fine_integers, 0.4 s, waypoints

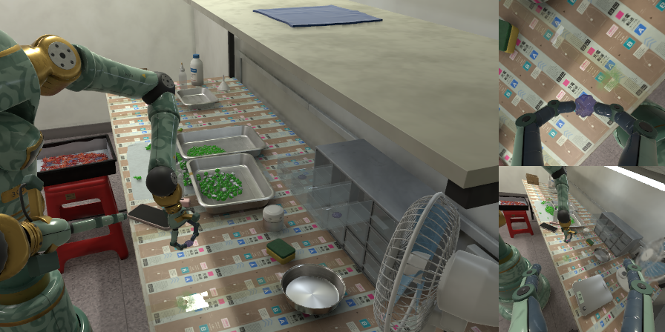R 376 -112 448, -13 90 -43, 91 28 32, 83, tips 0 -50 96, 0 49 97. L 276 251 128, 31 8 -95, -16 -98 -14, 16, tips 0 16 84, 0 -11 85. Camera 763 -439 779, -39 79 -47, 90 44 0
37552,-11170,44775,-11241,-18955,-10919,8320,0,-4950,9645,0,4898,9687,27586,25123,12757,-29814,2676,-4683,1600,0,1627,8441,0,-1063,8525

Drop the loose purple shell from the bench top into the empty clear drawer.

37551,-11170,44774,-11246,-18958,-10915,8320,0,-4950,9645,0,4898,9687,32785,32400,18080,-28116,-2856,-7967,122,0,1157,8243,0,-437,8183
